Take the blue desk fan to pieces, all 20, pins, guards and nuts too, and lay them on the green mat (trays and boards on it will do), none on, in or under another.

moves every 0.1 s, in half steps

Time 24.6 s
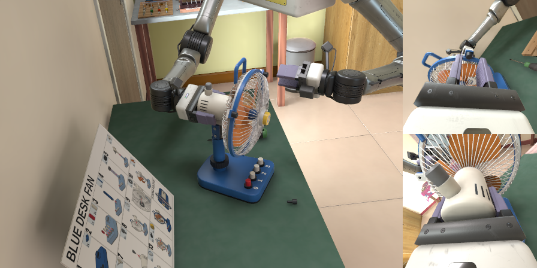C535 R500648491590506457457534416069e482641589 L542631503410495543518586548031e650639531

L494496506
L500500500
hold
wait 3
L488500507501500502500
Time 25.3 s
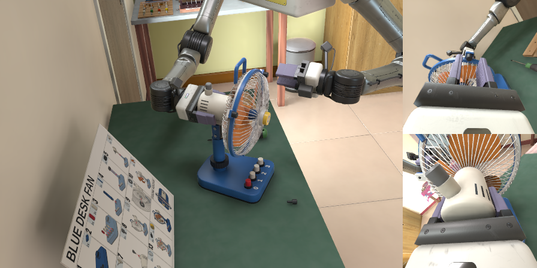C535 R500648491590507457457534416069e482641589 L541631504410494543517587547031e649639531

L475500512
L466500517
L468498516500500500469
L475498512
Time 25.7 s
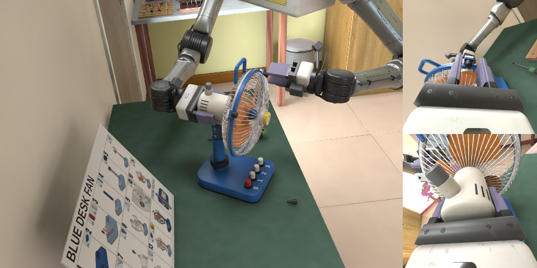C535 R500648491590506457457534416069e482641589 L536631507410493543516587548031e646642529

L482498508
hold
L497500502
hold
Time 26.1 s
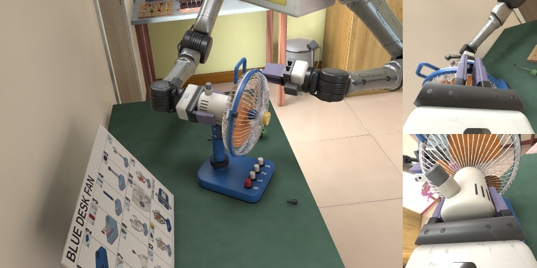C535 R500648491590507457457534416069e482641589 L533630508410493543516587548014e645643528

hold
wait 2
L510502494
L522502490
L531504487500500500500
